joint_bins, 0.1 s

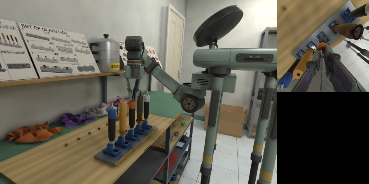R joints 11 120 -62 106 -52 104 149, 452 308 248, 0 0 -100, -66 -75 -1, 10. Torso joints 619. Base. Camera 51 986 427, 47 -86 -19, -87 -48 3

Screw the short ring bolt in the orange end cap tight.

128 128 128 128 128 128 128 18 128 128 128 128
